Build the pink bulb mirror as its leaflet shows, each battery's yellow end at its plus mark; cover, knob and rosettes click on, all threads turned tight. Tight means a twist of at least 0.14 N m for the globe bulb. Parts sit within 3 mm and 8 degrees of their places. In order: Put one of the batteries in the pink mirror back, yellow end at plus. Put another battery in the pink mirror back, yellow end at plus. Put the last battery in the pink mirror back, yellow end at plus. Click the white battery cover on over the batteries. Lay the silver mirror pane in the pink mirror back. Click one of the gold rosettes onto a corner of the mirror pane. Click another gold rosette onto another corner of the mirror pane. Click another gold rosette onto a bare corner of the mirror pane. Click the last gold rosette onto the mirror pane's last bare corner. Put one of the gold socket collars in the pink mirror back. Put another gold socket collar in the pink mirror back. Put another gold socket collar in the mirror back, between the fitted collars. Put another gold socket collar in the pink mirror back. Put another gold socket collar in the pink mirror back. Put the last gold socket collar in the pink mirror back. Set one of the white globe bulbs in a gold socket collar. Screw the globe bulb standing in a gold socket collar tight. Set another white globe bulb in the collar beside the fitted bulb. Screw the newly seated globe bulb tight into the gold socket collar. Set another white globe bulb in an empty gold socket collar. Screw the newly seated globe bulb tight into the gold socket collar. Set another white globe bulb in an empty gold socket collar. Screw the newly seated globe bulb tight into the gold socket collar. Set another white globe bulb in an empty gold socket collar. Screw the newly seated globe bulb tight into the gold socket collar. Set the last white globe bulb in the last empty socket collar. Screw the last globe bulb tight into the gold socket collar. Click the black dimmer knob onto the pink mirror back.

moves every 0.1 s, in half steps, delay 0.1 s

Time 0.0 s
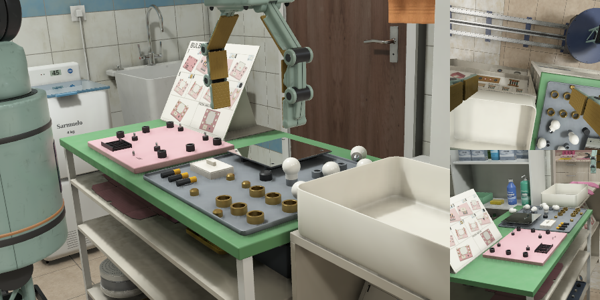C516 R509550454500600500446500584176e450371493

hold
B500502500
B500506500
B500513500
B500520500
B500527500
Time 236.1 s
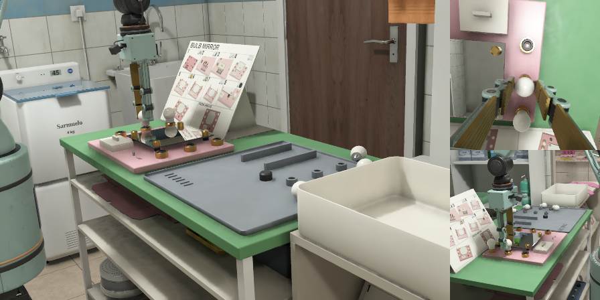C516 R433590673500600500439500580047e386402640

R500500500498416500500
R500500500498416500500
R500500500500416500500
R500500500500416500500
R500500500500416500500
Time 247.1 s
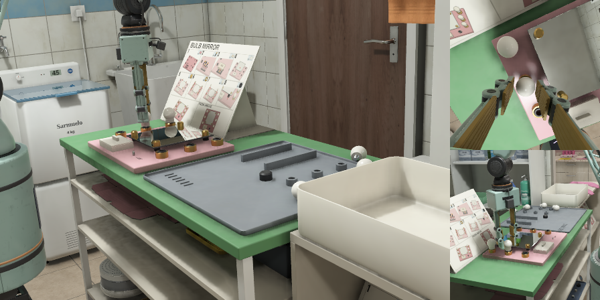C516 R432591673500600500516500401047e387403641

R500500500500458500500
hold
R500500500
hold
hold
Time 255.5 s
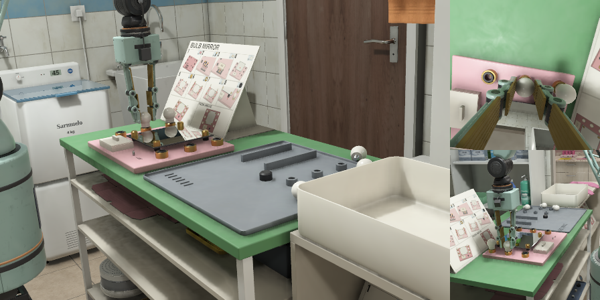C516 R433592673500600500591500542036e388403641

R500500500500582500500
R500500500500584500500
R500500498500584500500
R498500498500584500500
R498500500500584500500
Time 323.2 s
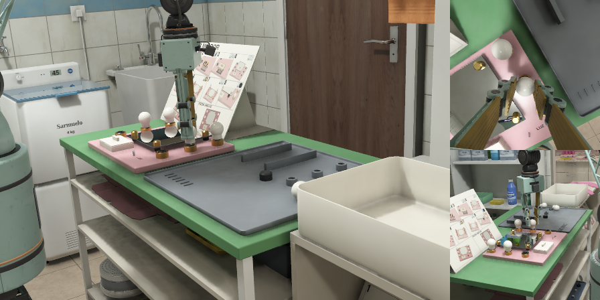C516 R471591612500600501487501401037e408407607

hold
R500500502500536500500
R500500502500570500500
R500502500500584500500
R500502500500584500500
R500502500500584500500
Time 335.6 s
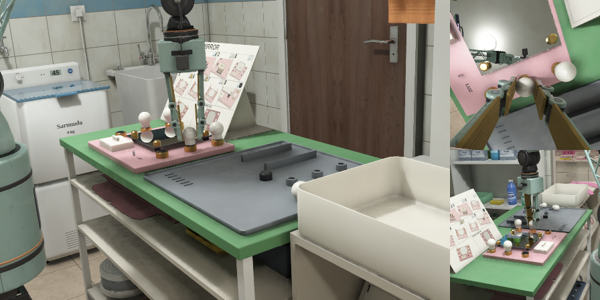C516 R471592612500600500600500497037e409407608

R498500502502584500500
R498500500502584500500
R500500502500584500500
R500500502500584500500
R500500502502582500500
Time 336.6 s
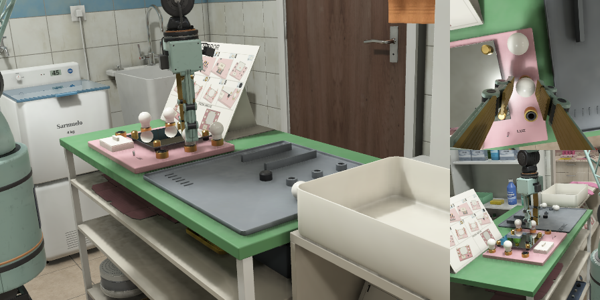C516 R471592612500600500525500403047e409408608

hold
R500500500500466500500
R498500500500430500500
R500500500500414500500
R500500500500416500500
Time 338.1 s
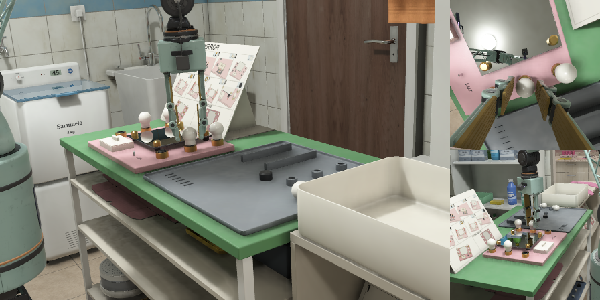C516 R471592612500600500600500506047e409407608

hold
hold
hold
hold
R500500498500500500491
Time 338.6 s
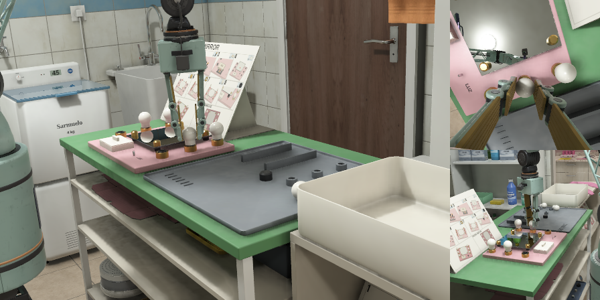C516 R471592612500600500600500506037e409407608

hold
hold
R500500500500534500500
R500500500500568500500
R500500500500584500500
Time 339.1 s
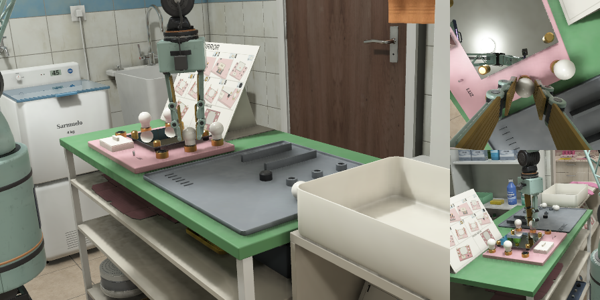C516 R471592612500600500598500482036e409407608

R498500498500584500500
R498500498500582500500
R498500498500582500500
R498500500500582500500
R498500500500584500500
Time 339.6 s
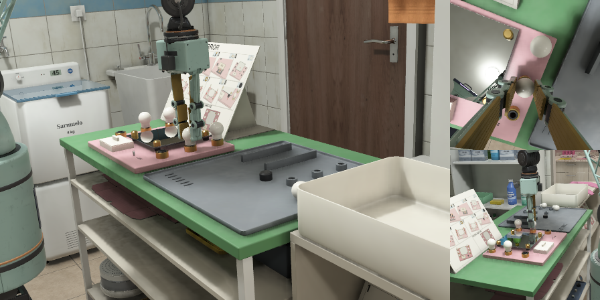C516 R472592612500600500564500423036e409408608

R498500500500574500500
R498500500500544500500
hold
hold
hold
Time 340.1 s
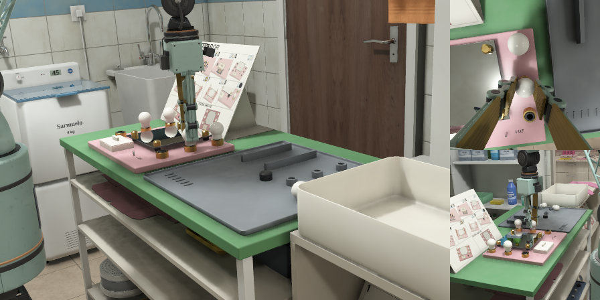C516 R472592612500600500528500404036e409408608

R498500500500500500510
hold
hold
hold
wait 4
R500500500500466500500
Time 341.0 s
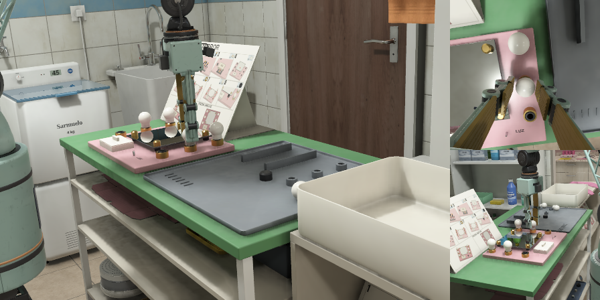C516 R471592612500600500527500404047e409408608

R500500500500432500500
R500500500500416500500
R500500500500418500500
R500500500500434500500
R500500500500464500500
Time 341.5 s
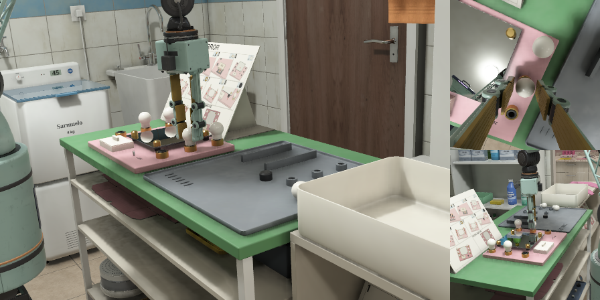C516 R471592612500600500581500441047e409408608

hold
hold
R500500500500502500484
hold
hold
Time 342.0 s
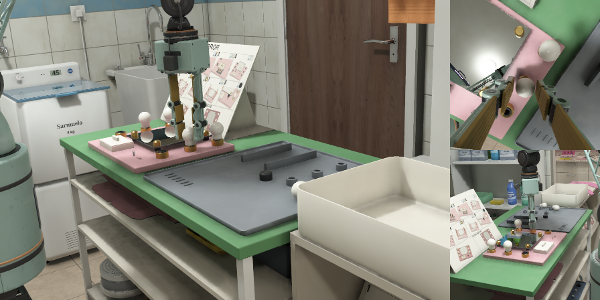C516 R471592612500600500583500444040e409408608

hold
hold
hold
R498500500500500500491
hold
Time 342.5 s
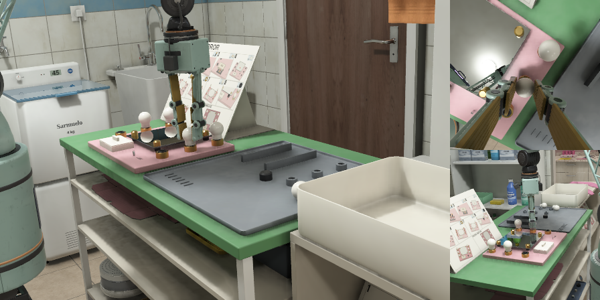C516 R471592612500600500583500444037e409407608

hold
R498500500500530500500
R498500500500554500500
R498500500500544500500
hold
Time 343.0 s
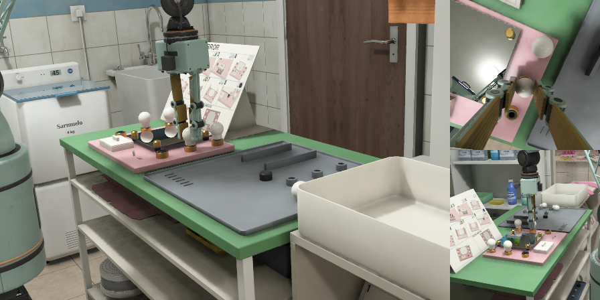C516 R471592612500600500568500427037e409407608

hold
hold
R500500500500500500500
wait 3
R500500500500502500515
R498500500500504500500
R498500500500506500500
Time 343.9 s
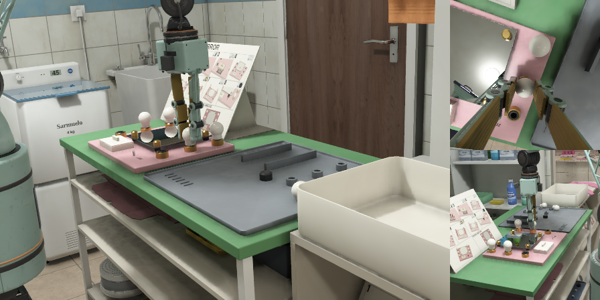C516 R471592612500600500568500427037e409407608

hold
hold
hold
R500482500
R502462498502500500494
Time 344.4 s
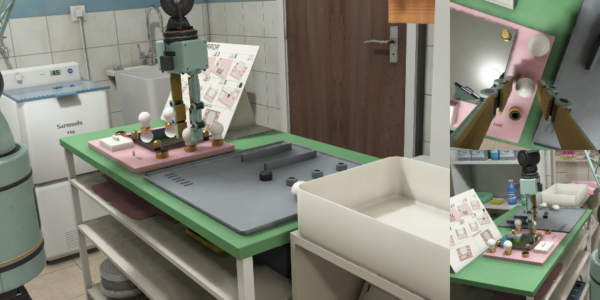C516 R471592612500600500566500425052e408407608

R506440491502502500500
R518438478502504502500
R540454454504508501500
R561478427508512500500
R573496415510514500500
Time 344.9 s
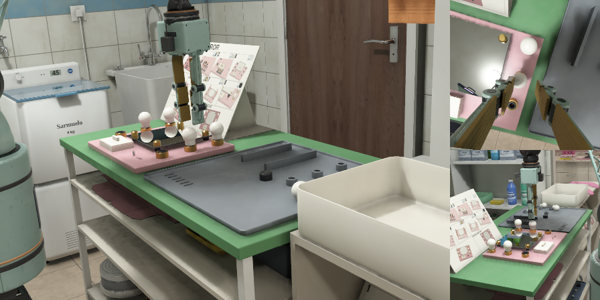C516 R477579605501600503563501422046e402404601

R573498413510514498500
R575500412509512494500
R573500413507510493500
R573500415507510493500
R573500415506508491500
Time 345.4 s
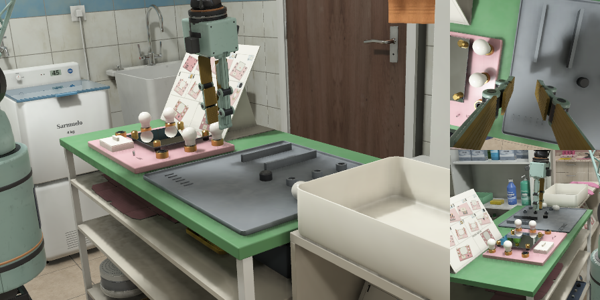C516 R494578585503599512555508417046e411409589

R573500413508508490500
R573500413508508488500
R575500412508506486500
R575500414506504487500
R573500415506504487500
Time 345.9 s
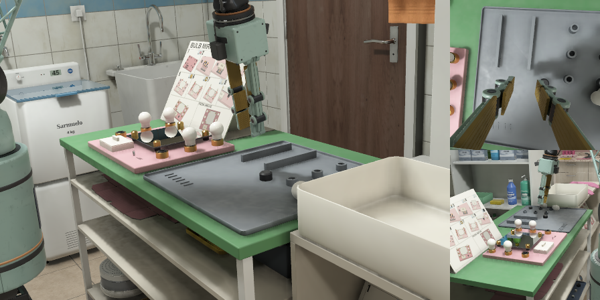C516 R515578560511597521550512414046e422419570

R573502415505504485500
R573500415507502482500
R573500415507502482500
R573500415504502481500
R573500415504502479500
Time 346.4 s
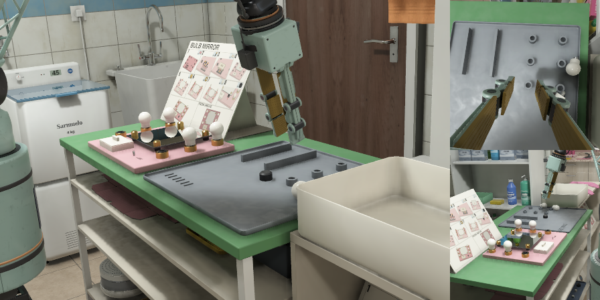C516 R534577537522594527550513415046e430430555

R575502414504500479500
R574506420504500479500
R567528446503500483500
R558550474501500485500
R545560499
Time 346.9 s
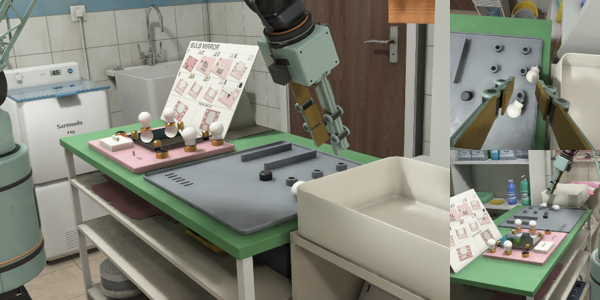C516 R551581518533589532553510416046e439443542

R527548511
R512528512
R505516507
hold
hold
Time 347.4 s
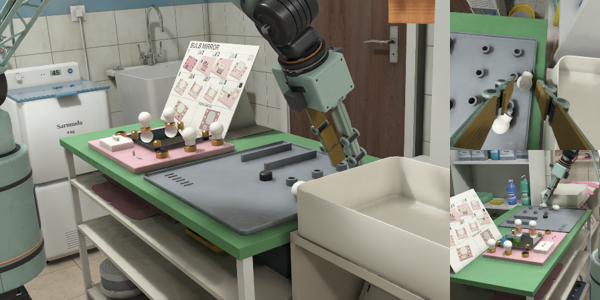C516 R557590520536588531553508416046e442447541

hold
R503508506
R508518509500502500500
R513532514
R515538515
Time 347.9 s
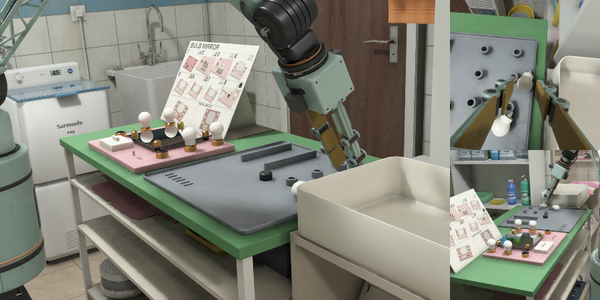C516 R558591521537588531552508415046e443448542

R517536515
R514530511
R507520507
R505510503
hold
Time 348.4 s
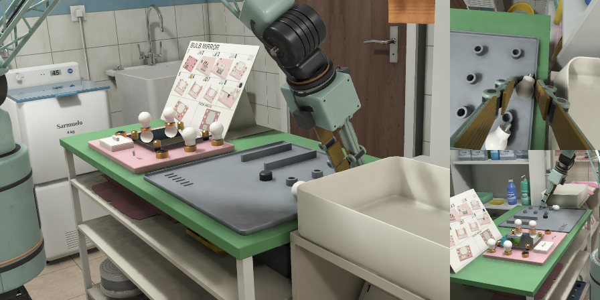C516 R561600524536588531552508415046e448453542

hold
R498500500500500500485
hold
hold
hold
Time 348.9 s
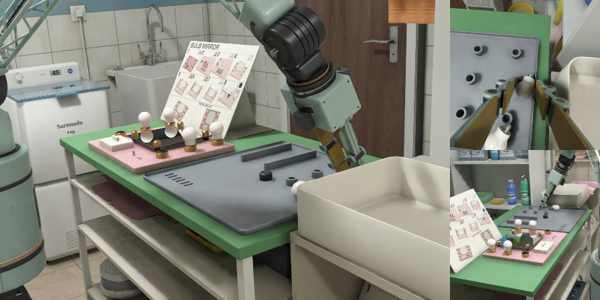C516 R561600524537588531552508415037e448453542

hold
hold
R500500500500500500492
hold
hold
R500482500
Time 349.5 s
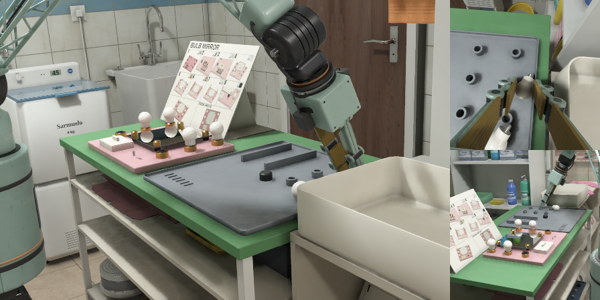C516 R561600524537588531552508415036e448453542

R500460500
R500432498
R498418500
R487408509497496505500
R473410519493494507500
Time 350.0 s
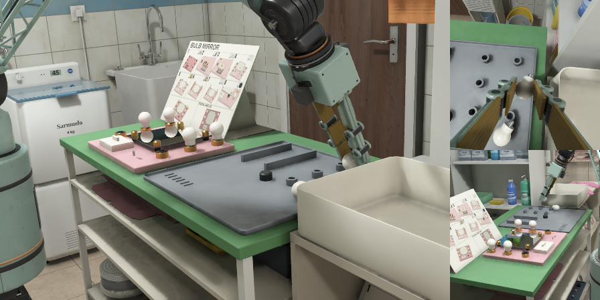C516 R561585524537588530552508415036e444447544

R449440540489488514500
R424474558484482521500
R411496568481478526500
R407500567479478529500
R407500569477476531500
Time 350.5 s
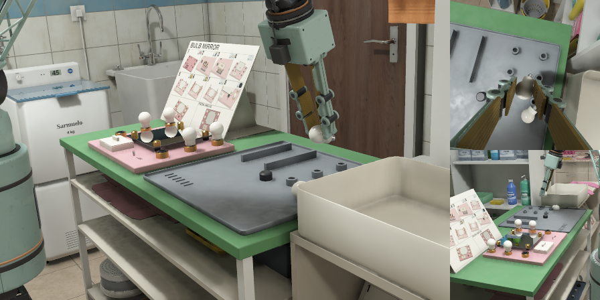C516 R541574539519596521563504423036e433430560

R407502569476476531500
R407500569475474529500
R409500569475474527500
R409502569473472528500
R409502569470470526500
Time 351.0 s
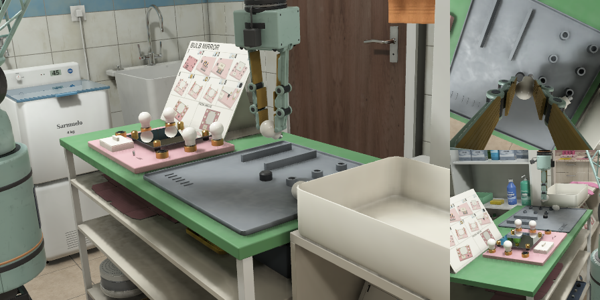C516 R518575556496600500578503438036e428421579

R407500569470468524500
R407498569470468524500
R409500569470466524500
R409500569470464524500
R409500567470460522500
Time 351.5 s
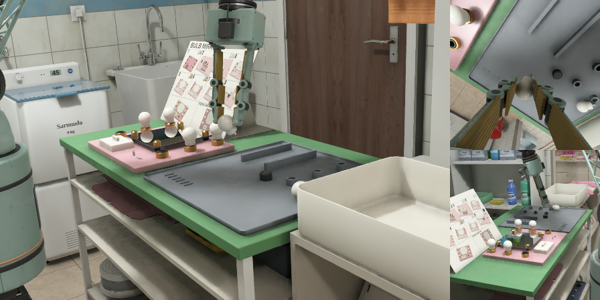C516 R496574572484595473592504461036e422415597

R409500567469458520500
R413500564471458518500
R418500561473460517500
R422500558475460517500
R427502555476458515500
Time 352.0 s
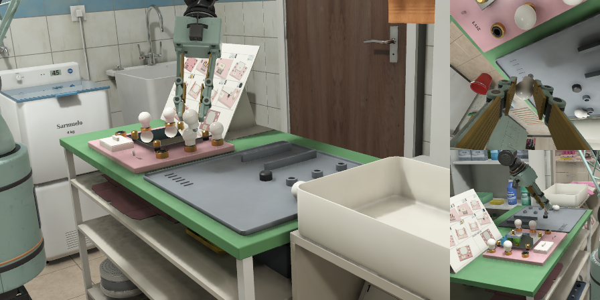C516 R472574590490580441599512500036e413411623

R431500552476458515500
R432502550478458512500
R436504549478458512500
R441518544482462512500
R455546533488472511500
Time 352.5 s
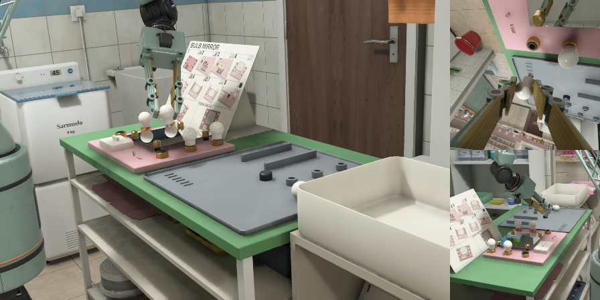C516 R457574602509567426592523532036e406411639

R471568520491484508500
R487570509497494505500
R496552503
R498528500
R498510500
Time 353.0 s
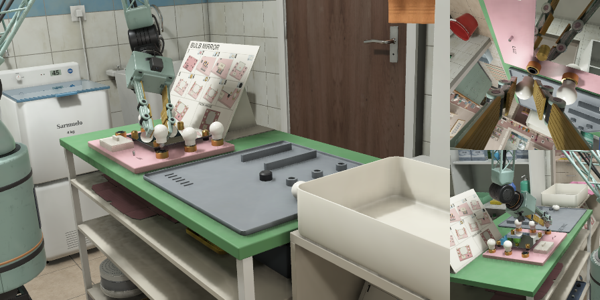C516 R452589606514562423587529540036e416422656

hold
hold
hold
R500500500
R500502498
R500506498
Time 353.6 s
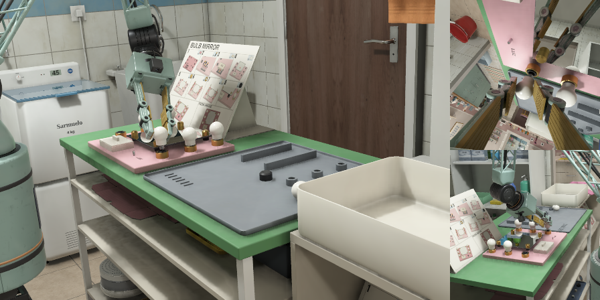C516 R451589606514563424587529540036e416421655

R500510498
R500512500
R500512500
hold
hold
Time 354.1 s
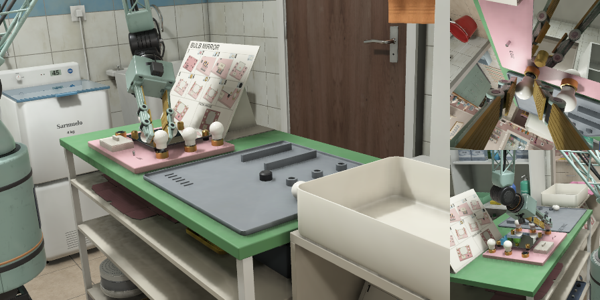C516 R451592605514562423587529540036e418423657

R500500500500500500500
hold
hold
hold
R500500500500500500514
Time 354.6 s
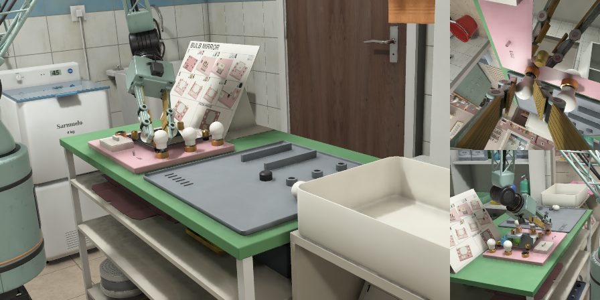C516 R451592605514562423587529540036e418423657

hold
R500502500502500500500
hold
hold
hold
R499496496513488514500
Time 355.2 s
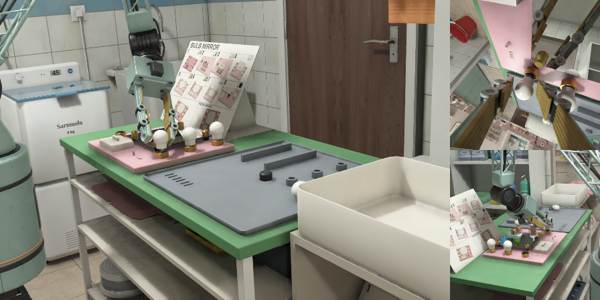C516 R451592605514563424587529540050e418423656

R501494494526476528500
R500490490533472534500
R503494495531472533500
R500496492530472527500
R501498494529474523500
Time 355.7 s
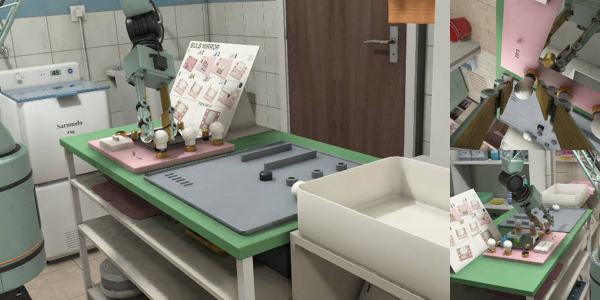C516 R452590604511580442568537563050e406410635

R500496492529474521500
R503496493526474519500
R503498493523476514500
R504500497521478512500
R499498496518480511500
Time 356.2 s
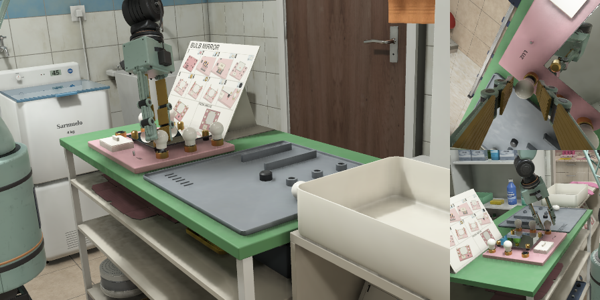C516 R452590602507593464545530584050e399403620

R501500496520480510500
R501500496520478510500
R503500495520478510500
R504500497520480508500
R504500497520480506500
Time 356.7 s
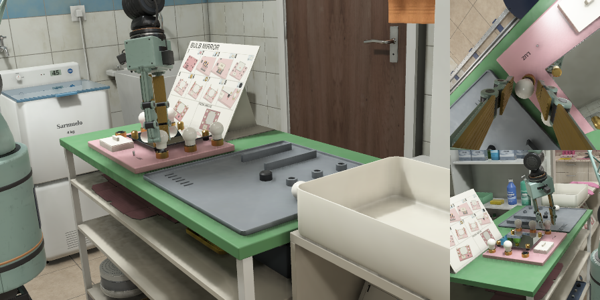C516 R452590602504598482525517595050e396402610

R501500496517478505500
R501502496517478505500
R502502498520480506500
R502500498515486505500
hold
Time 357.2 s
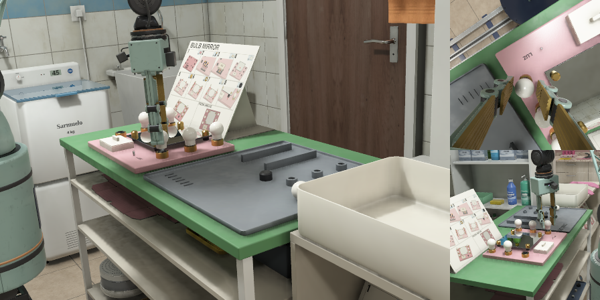C516 R453590601500600498506502600050e397402602

R500500502502498500500
hold
hold
R500500498500500500481
hold
R500500498
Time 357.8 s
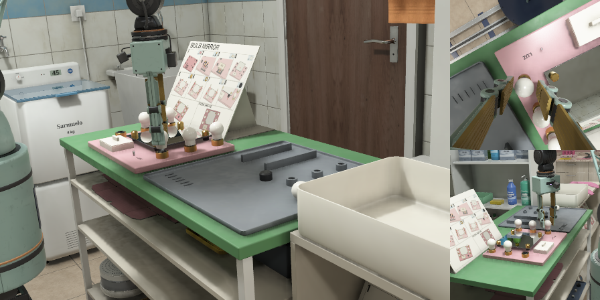C516 R453590601500600500505500600050e397402602

hold
hold
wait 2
R500500500500500500490
hold
hold
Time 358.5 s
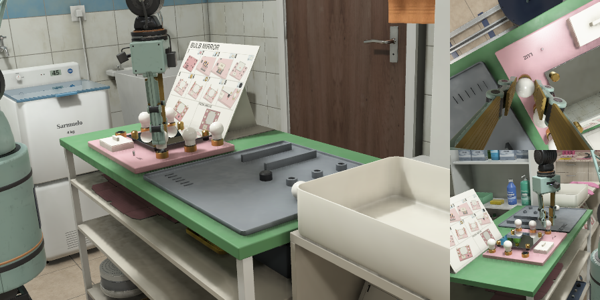C516 R453590600500600500505500600037e397402601

R500500500500534500500
R500502500500568500500
R500502498500584500500
R500502498500584500500
R500502498500584500500
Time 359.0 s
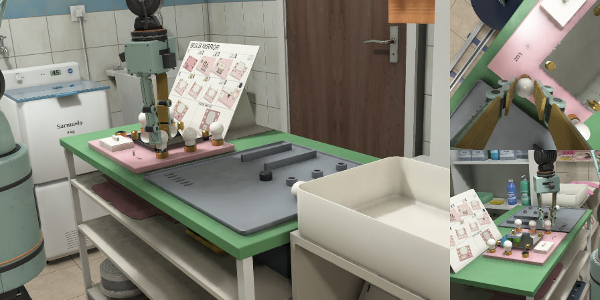C516 R453590601500600500556500583036e397402602

R500502498500584500500
R500502498500584500500
R500502498500584500500
R500502498500584500500
R500502498500584500500
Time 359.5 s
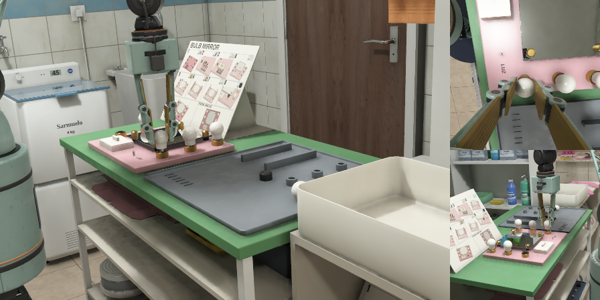C516 R453590601500600500598500520036e397402602

R497502496500584500500
R497502496500584500500
R497502496502582500500
R497502496500584500500
R497502496500584500500
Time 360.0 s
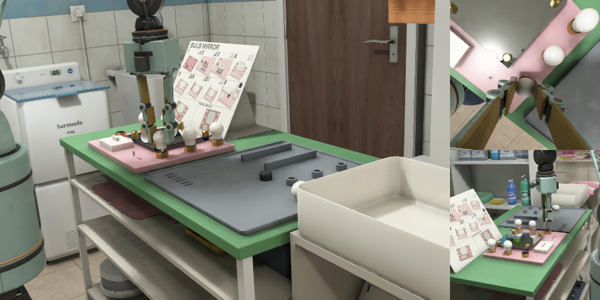C516 R453590601500600500588500452036e397402602

R497502496500584500500
R495502497500584500500
R496502499500584502500
R496502499500576502510
R496502499500546502500
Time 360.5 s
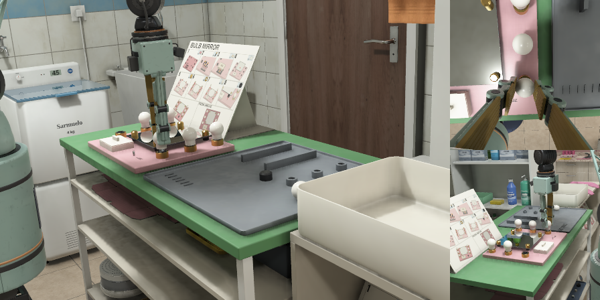C516 R454590600501600500523500403036e397402602

hold
R500500498
hold
hold
R500500500500494500500
